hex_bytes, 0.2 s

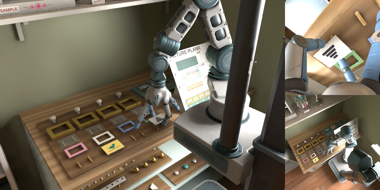R 48 597 882, 0 100 0, -60 0 80, 51, tips 0 -35 157, 116 0 144, 0 35 157, -113 0 147. Base. Camera 645, -2 48 88, 100 4 0

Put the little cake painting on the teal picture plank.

7F99B271A800800800C608008008007F4800811800800800800800800800800800
